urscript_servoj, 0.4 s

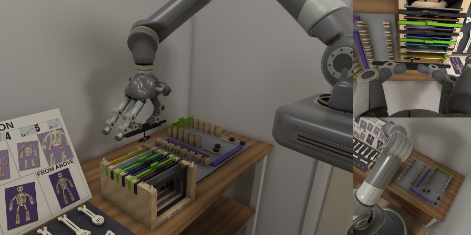R joints 9 48 49 103 -62 60 -52, 546 252 209, 0 0 -100, -14 99 0, 23, tips 0 -25 157, 30 126 155, 0 21 159, -30 126 155. Torso joints 884. Base. Camera -159 740 559, 70 -62 -35, -65 -76 4
servoj([0.1551, 0.8326, 0.8521, 1.7995, -1.0824, 1.0450, -0.9142])
rq_move(216)
set_thumb([0.000, -0.025, 0.157])
set_index([0.030, 0.126, 0.155])
set_middle([0.000, 0.021, 0.159])
set_ring([-0.030, 0.126, 0.155])
set_torso([0.884])
set_base([0.000, 0.000, 0.0000])

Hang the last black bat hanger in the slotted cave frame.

servoj([0.0540, 0.8660, 0.8520, 1.7938, -1.1105, 1.0315, -0.7935])
rq_move(241)
set_thumb([0.000, -0.021, 0.155])
set_index([0.030, 0.127, 0.156])
set_middle([0.000, 0.013, 0.155])
set_ring([-0.030, 0.126, 0.156])
set_base([0.000, 0.000, -0.0001])
